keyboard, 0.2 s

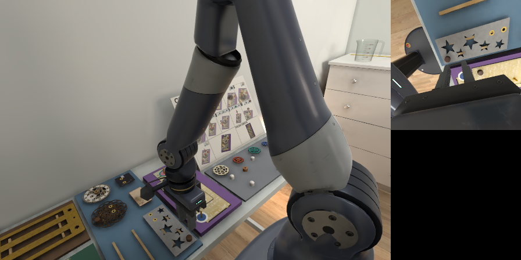R -55 478 409, 0 100 0, -66 0 75, 28. Base. Camera 537, -3 46 89, 100 7 0

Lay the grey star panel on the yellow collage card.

> d1 r1 s17 q6
